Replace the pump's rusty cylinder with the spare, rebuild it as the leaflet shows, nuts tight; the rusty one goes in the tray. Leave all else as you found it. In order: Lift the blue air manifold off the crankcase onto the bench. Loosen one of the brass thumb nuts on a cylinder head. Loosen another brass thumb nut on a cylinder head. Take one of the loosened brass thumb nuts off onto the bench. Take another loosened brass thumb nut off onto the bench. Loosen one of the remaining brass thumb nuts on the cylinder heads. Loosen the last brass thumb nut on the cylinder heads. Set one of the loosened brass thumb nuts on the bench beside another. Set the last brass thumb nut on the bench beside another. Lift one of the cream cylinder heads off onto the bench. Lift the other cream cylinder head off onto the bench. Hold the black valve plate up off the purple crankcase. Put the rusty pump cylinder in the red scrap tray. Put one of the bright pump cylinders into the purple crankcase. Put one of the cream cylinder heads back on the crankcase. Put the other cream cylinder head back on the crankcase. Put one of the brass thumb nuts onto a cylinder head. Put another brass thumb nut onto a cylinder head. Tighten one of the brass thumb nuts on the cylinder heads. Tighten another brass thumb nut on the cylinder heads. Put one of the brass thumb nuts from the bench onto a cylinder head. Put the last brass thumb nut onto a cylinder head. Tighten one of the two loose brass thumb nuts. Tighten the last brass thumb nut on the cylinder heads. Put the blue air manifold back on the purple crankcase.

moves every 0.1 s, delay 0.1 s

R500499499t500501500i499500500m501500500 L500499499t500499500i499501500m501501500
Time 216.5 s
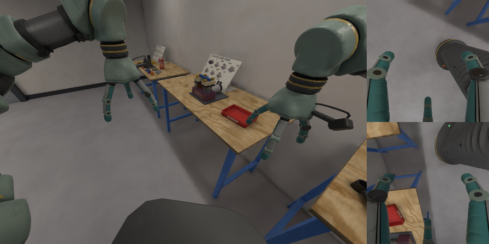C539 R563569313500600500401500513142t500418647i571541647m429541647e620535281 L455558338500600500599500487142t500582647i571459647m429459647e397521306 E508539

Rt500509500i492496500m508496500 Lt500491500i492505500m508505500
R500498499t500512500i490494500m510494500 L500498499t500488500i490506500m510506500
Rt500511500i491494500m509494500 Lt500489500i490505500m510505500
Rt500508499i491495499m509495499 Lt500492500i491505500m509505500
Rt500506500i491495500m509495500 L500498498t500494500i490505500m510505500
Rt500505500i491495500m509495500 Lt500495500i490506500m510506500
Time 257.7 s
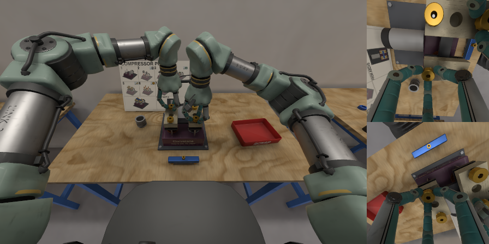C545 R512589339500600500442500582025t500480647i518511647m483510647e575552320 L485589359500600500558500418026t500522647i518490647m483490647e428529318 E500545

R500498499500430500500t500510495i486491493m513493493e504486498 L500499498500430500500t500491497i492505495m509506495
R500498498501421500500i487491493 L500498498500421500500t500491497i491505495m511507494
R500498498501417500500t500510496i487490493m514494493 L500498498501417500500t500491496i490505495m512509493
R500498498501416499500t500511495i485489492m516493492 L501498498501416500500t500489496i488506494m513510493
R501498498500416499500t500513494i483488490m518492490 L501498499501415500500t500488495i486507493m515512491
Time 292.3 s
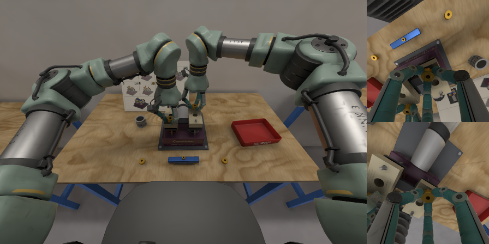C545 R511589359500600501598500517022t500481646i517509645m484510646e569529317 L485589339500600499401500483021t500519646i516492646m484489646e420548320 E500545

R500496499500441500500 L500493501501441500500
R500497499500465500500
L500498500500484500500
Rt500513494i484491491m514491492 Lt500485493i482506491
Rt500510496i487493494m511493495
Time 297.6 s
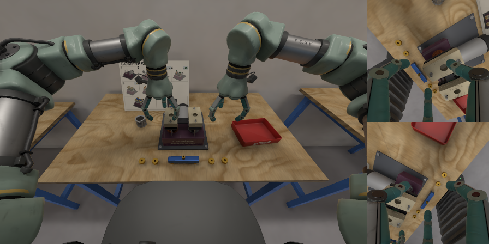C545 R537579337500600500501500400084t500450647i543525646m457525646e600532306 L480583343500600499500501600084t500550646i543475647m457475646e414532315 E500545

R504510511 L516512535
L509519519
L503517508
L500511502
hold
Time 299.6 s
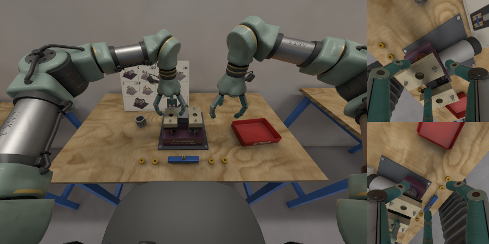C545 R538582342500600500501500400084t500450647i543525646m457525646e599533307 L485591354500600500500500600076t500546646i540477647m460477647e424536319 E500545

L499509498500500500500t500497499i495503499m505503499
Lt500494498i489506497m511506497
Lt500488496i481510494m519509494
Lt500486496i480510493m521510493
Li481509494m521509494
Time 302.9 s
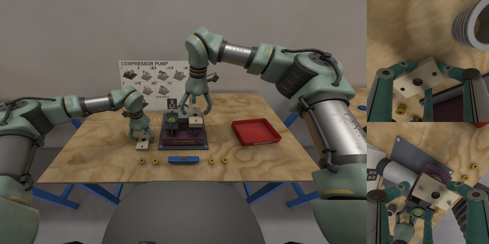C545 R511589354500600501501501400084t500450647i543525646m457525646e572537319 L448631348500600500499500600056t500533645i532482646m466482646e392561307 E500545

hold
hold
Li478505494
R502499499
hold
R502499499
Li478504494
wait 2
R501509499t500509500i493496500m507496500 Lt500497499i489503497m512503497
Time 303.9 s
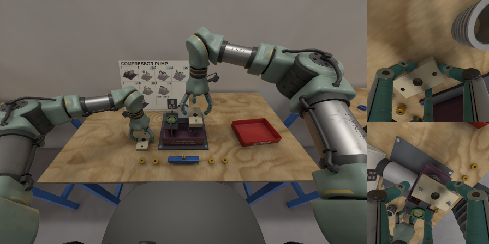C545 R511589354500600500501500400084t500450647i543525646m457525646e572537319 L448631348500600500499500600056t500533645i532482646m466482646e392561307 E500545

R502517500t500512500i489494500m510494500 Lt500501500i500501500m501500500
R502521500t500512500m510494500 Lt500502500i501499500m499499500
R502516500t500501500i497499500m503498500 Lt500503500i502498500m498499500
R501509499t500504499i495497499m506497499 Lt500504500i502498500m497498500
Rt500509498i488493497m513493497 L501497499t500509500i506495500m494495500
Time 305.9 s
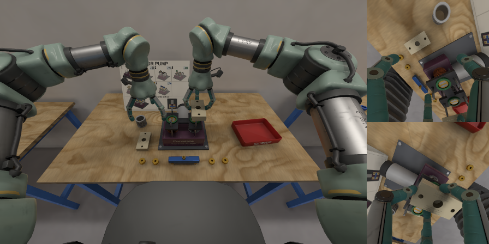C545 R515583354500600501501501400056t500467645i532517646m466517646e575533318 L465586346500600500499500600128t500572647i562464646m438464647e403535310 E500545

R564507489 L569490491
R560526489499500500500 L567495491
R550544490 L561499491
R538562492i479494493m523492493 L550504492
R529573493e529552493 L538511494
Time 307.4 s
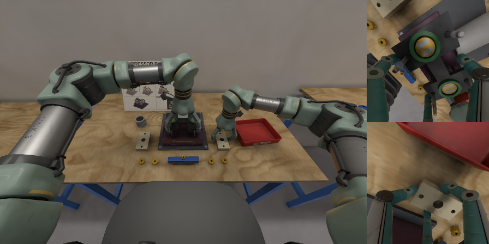C545 R547631349500600500501500400056t500468645i532518646m466518646e604564307 L498602342500600500499500600128t500572647i562464646m438464647e431544321 E500545

Rt500508497i478495493m523494493
L499499499
Lt500496500i494503500m505502500
Lt500485503i490506502m509505502
Rt500508498 Lt500485503i490506502m509505502
Lt500485502i491506501m509505501
Lt500485501i490507501m509506501
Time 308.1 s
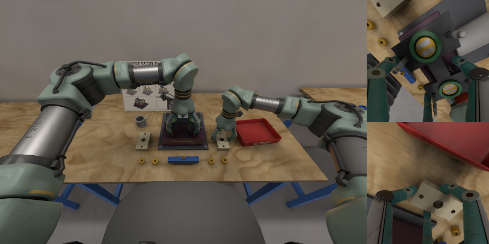C545 R547631349500600500501500400056t500468645i532518646m466518646e604564307 L498602342500600500499500600110t500561649i555468648m444467648e431544322 E500545

Lt500485501i490508501m509507501
Lt500488499i491509500m508508500
Rt500507498 Lt500487499i494509500m506508500
Ri478496493 Lt500484499i496509500
Rm524495493 Lt500483498i498510499
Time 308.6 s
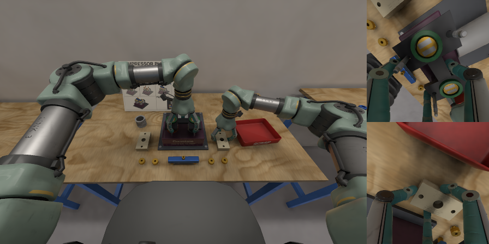C545 R547631349500600500501500400056t500467645i532518645m466518646e604564308 L498602343500600500499500600092t500548650i548470648m451469648e431544322 E500545

hold
Lt500489498i499504499
Lt500486498i499505499
Lt500482497
hold
Rt500505499i483497496m517494496 L499498498t500481497
Rt500502500i494499499m506499499 L499494498
Rt500499500i501500500m499500500 L499489498
Rt500498500i502501500m499501500 L499481498e502492499
R499498498t500497500i502502500m498502500 L500474499
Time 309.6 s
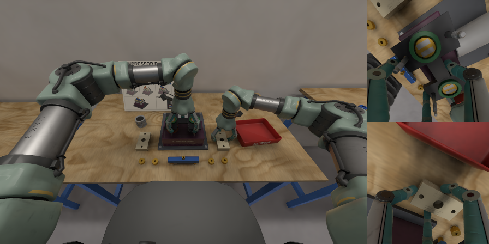C545 R547631349500600500501500400058t500467646i533519646m465519646e604564307 L498602342500600500499500600092t500545650i549468647m451468648e430544321 E500545

R499489498t500496500i503502500m497502500 L500469498
R499477499501501500500t500490500i506504500m494505500 L499466498
R498465499501503500500t500491501i505503501 L499465498
R495456499500507500500t500493501i503502501m499502501 L497466498
R491448498500513500500 L488470498
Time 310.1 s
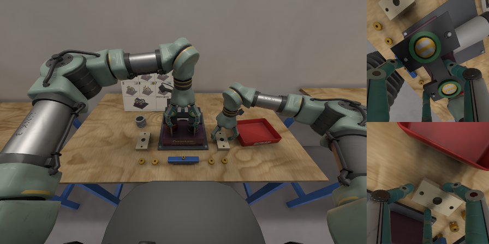C546 R547627349500600500500500400073t500457646i539522646m459523646e604561307 L498592342500600500499500600092t500545650i549468647m452467648e431537320 E500545

R486441499500520500500 L476474497
R481435498500528500500t500499500 L456481497
R477430498500534500500 L438488496
R471428498500539500500 L423494495
R466430499500541500500 L415496494
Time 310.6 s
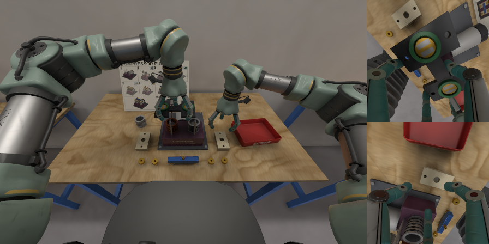C545 R542605349499600501474500404076t500454647i540523646m460523647e601549309 L488583342500600500499500600092t500545650i549468647m452467648e422531317 E500545

R457441498499542500500 L412497494
R448453498499543500500 L412497494
R437469498499543500500 L414497494
R428482499500543500500 L419497494
R422491499500542500500 L432497494
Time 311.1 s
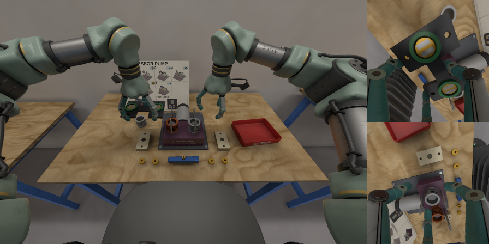C545 R527584349500600500427500432076t500454647i540523646m460523647e587538315 L456583340501600500499500600092t500545650i549468647m452467648e395532305 E500545

R420496499500542500500 L448497496
R423499499500540501500 L468498497
R430502498500536501500e429512510 L485497498
R444508498501529501500
R459515498501522501500
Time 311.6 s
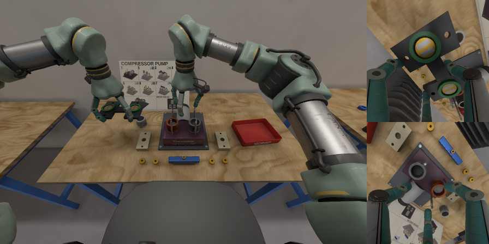C545 R497582349500600500402500479076t500454647i540523646m460523647e560539321 L436583339501600500499500600092t500545650i549468647m452467648e383532294 E500545

R475527499501514501500
R488538499
R496541499
R500538499
R501526498500500500500
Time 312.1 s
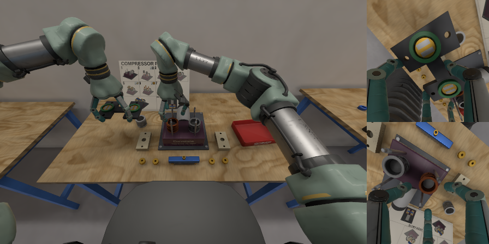C545 R486593349500600500400500499076t500454647i540523646m460523647e550548323 L436582339500600500499500600092t500545650i549468647m452467648e383532294 E500545

R501514498
hold
hold
hold
hold
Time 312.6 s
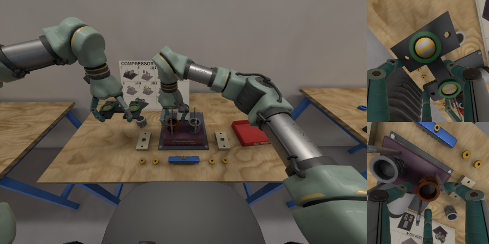C545 R486600349500600500400500499076t500454647i540523646m460523647e551553323 L436582339500600500499500600092t500545650i549468647m452467648e382532294 E500545

hold
hold
L502497499
L503497499
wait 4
R501509498t500508500i493496500m507495500
R501519498t500512500i490494500m511494500
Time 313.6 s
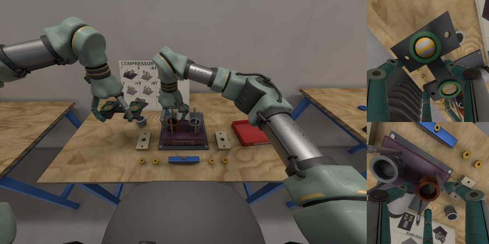C545 R486600349500600500400500499076t500454647i540523647m460523647e551553323 L436582339500600500499500600092t500545650i549468647m452467648e383532295 E500545

R501523498t500512500i490494500m511494500
R501519498t500508500i493496500
Rt500505499i494496499m507496498
Rt500510497i487493496m514492495
Rt500516494i480489492m521488491
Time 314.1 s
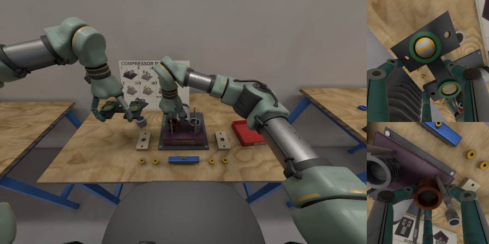C545 R486606349500600500400500499051t500467647i529517647m471517647e551558323 L436582339500600500499500600092t500545650i549468647m452467648e383532294 E500545

Rt500516494i480489491m521488491
hold
Ri481489492
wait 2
R501498499
R501495499
R501485498
R501472498
R501456498
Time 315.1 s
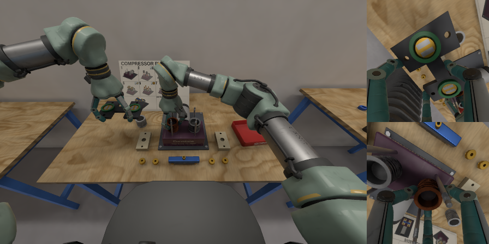C545 R486605349500600500400500499048t500468646i528516646m472516646e551557323 L436582339500600500499500600092t500545650i549468647m452467648e383532294 E500545

R501446498
R501440498
R502440498
R508448499
R517459499
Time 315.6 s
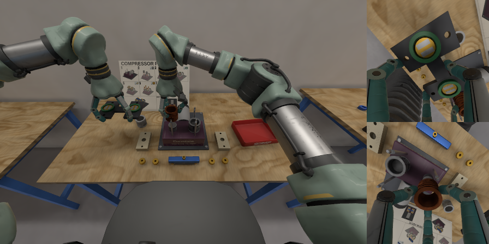C545 R486585349500600500400500499048t500468646i528516646m472516646e550544322 L436582339500600500499500600092t500545650i549468647m452467648e383532294 E500545

R535473501
R553485502
R570493503e559502496
R580497504
R585498504
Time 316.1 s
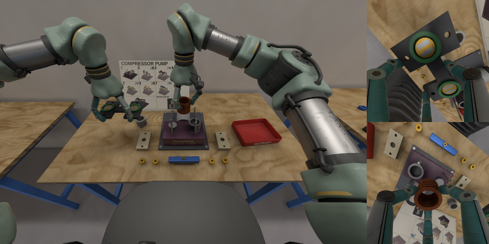C545 R502577350500600500400500499048t500468646i528516646m472516646e561536321 L436582339500600500499500600092t500545650i549468647m452467648e383532295 E500545

R587500504
R584503503
R581507503
R578515503
R577523503
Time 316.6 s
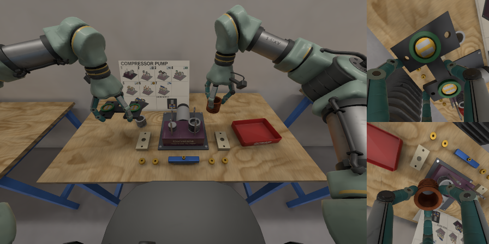C545 R533578352500600500400500499048t500468646i528516646m472516646e588538314 L436582339500600500499500600092t500545650i549468647m452467648e382532294 E500545

R578530504
R579534504
R581536504
R581537503
R580537503
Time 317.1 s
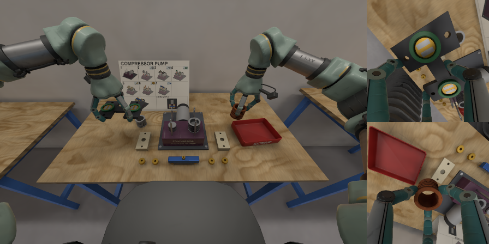C545 R563590354499600500400499499048t500468646i528516646m472516646e608545304 L436582339500600500499500600092t500545650i549468647m452467648e382532294 E500545

R578536503
R569533503
R559530502
R541529501
R525527500
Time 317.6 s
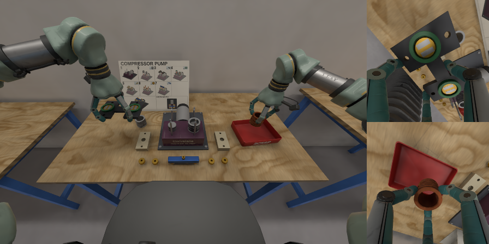C545 R590604356499600500400499499048t500468646i528516646m472516646e620552293 L436582339500600500499500600092t500545650i549468647m452467648e382532295 E500545

R512520500
R504511499
hold
hold
hold
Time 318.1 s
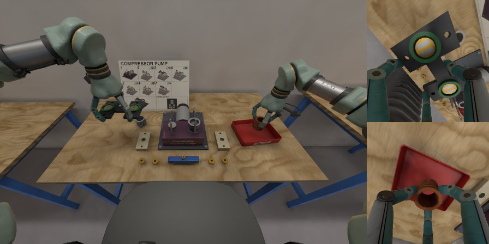C545 R595611356500600500400500499048t500468646i528516646m472516646e622556291 L436582339500600500499500600092t500545650i549468647m452467648e382532295 E500545

hold
hold
hold
R499498499
R498498499
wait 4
R500508498
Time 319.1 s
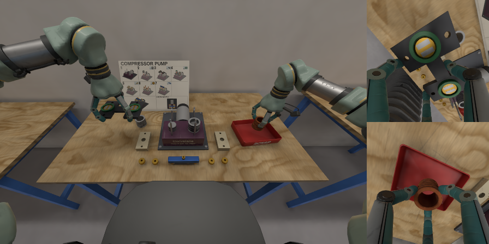C545 R594611356500600500400500499048t500468646i528516646m472516646e622556291 L436582339500600500499500600092t500545650i549468647m452467648e382532295 E500545

R500518498
R500528498
R500532499
R500530499
R499524499
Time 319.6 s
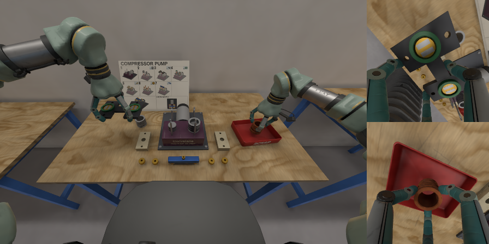C545 R594619356500600500400500499048t500468646i528516646m472516646e622560291 L436582339500600500499500600092t500545650i549468647m452467648e382532295 E500545

R499515499
hold
hold
Ri481488492m519488492
hold
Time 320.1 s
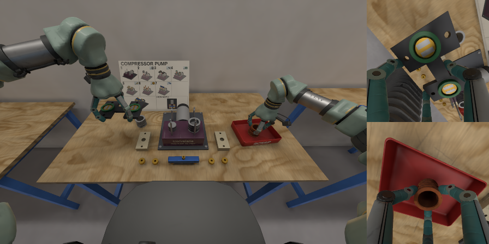C545 R594624356500600500400500499048t500468646i528516646m472516646e622563291 L436582340500600500499500600092t500545650i549468647m452467648e382532295 E500545

hold
Rt500508498i490494497m510494497
Rt500501500i499500500m501500500
R500500499t500499500i501501500m499501500
R500498499t500498500i502501500m498501500
R500487498t500497500i503502500m497502500
R498474499t500492500i507504500m493504500
R489464501t500490500i508505500m492505500
R477462504
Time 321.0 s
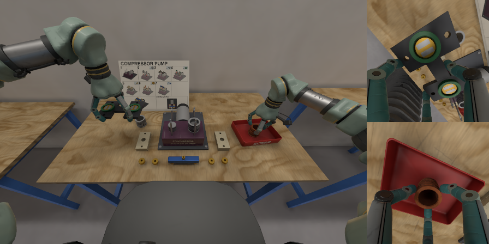C545 R594622356500600500400500499058t500463646i533519646m468519646e622562291 L436582339500600500499500600092t500545650i549468647m452467648e382532295 E500545

R457468509m496502500
R441476513
R426482517
R418485519
R413485520
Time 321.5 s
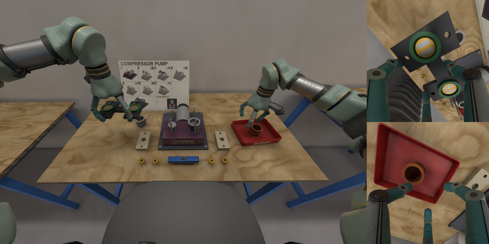C545 R579611360500600500400500499073t500456646i539522646m462522646e615557299 L436582340500600500499500600092t500545650i549468647m452467648e382532295 E500545

R412485520
R411486520
R411486520
R411486520
R412486520
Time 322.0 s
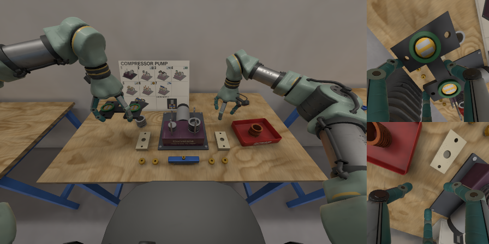C545 R546606368500600500400500499073t500456646i539522646m461522646e591554315 L436582339500600500499500600092t500545650i549468647m452467648e382532294 E500545

R414486519
R419487517
R432488514
R446491508
R468494506
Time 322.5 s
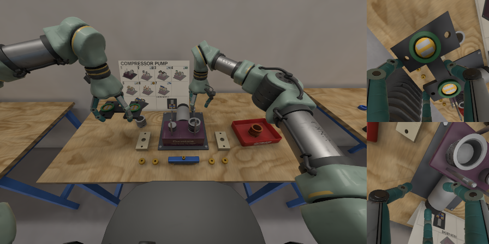C546 R514601376500600499400500499073t500456646i538522646m461522646e560549322 L436582339500600500499500600092t500545650i549468647m452467648e382532294 E500545

hold
hold
hold
hold
hold
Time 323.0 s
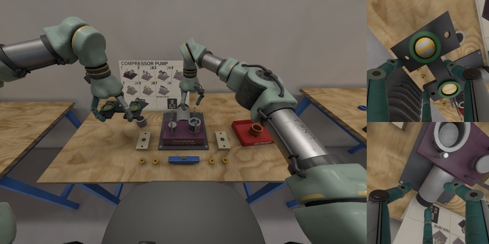C545 R506600378500600500400500499073t500456646i539522646m461522646e550548323 L436582339500600500499500600092t500545650i549468647m452467648e383532294 E500545

hold
hold
hold
R503499497
hold
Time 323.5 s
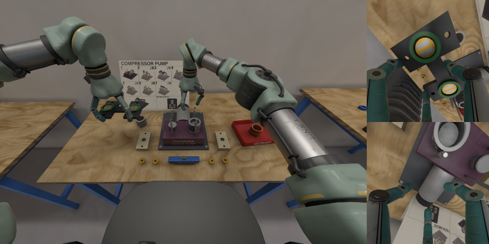C545 R506600378500600500400500499073t500456646i539522646m461522646e550548323 L436582339500600500499500600092t500545650i549468647m452467648e383532294 E500545

hold
hold
hold
B501503504
B502512517
B502523536
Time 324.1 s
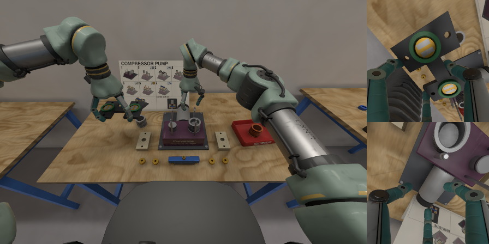C545 R506600378500600500400500499073t500456646i539522646m461522646e550548323 L436582339500600500499500600092t500545650i549468647m452467648e382532294 E500545

B502534552
L492499498501500499500 B502540562
B503542564
B503538560
B502531547
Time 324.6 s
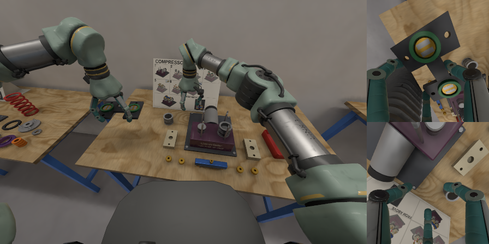C546 R506600378500600500400500499073t500456646i539522646m461522646e551548322 L436583339500600500499500600092t500545650i549468647m452467648e383532294 E500545

B501519530
hold
hold
hold
hold
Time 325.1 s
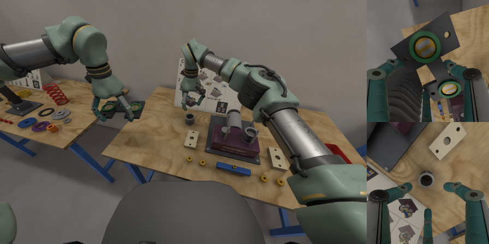C545 R507600378500600500400500499073t500456646i539522646m461522646e553548323 L438582339500600500499500600092t500545650i549468647m452467648e384532295 E500545

hold
hold
hold
hold
hold
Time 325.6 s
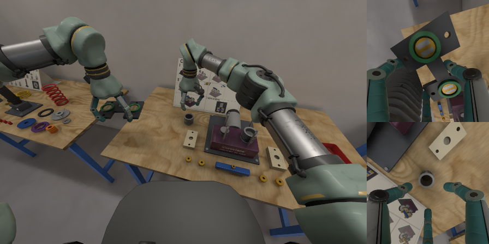C545 R506600378500600500400500499073t500456646i539522646m461522646e551548323 L436582339500600500499500600092t500545650i549468647m452467648e383532294 E500545

hold
hold
hold
R501508498
R502519499
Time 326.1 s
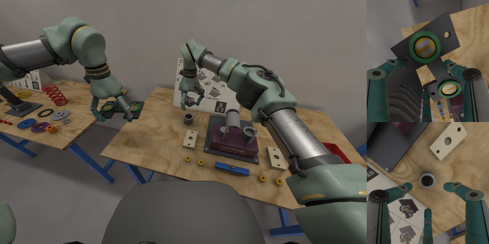C545 R506600378500600500400500499073t500456646i539522646m461522646e550548323 L436582339500600500499500600092t500545650i549468647m452467648e382532294 E500545

R503533499
R503542500
R502541499
R501534499
R501521498
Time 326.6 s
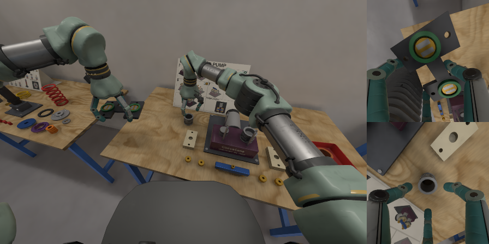C545 R506612378500600500400500499073t500456646i539522646m461522646e551556323 L436582339500600500499500600092t500545650i549468647m452467648e382532294 E500545

R501511498
hold
hold
hold
hold
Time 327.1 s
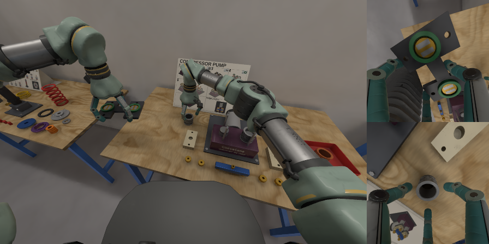C545 R506618378500600500400500499073t500456646i539522646m461522646e551559323 L436582339500600500499500600092t500545650i549468647m452467648e382532294 E500545

R502510498t500508500i493496500m507496500
R502520497t500512500i490494500m510494500
R502523497t500512500i490494500m510494500
R502518497t500504500i497498500m503498500
R502510498t500503499i495497499m505497499
Rt500509497i488493496m513493496
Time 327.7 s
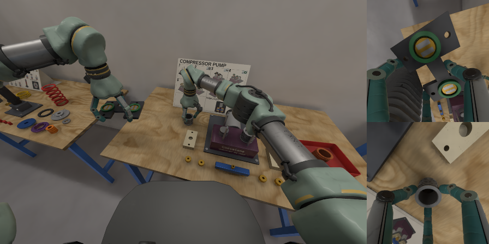C545 R506624378500600500400500499053t500467647i530517646m470518647e551563323 L436582339500600500499500600092t500545650i549468647m452467648e382532294 E500545

Rt500515495i480489492m520488492
hold
Rm519489492
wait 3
R501498498
R501495498
R501486498
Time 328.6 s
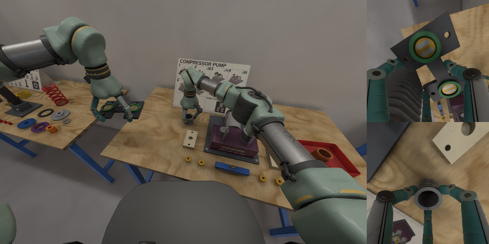C545 R507625378500600500400500499049t500468646i528516646m471517646e551564323 L436582339500600500499500600092t500545650i549468647m452467648e383532294 E500545

R501475498
R499463495
R495456490
R489453482
R483452474
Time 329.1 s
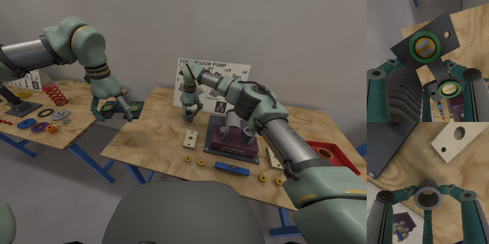C546 R506616377500600500400500499049t500468646i528516646m471516646e552559323 L436582339500600500499500600092t500545650i549468647m452467648e382532294 E500545

R477450465
R472447458
R468443453
R467442451
R468444452
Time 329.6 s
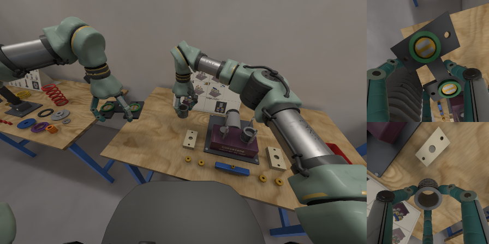C546 R497598366500600501400500499049t500468646i528516646m471516646e553547323 L436582339500600500499500600092t500545650i549468647m452467648e382532294 E500545

R471448456e481471495
R476457464
R482466472
R489479482
hold
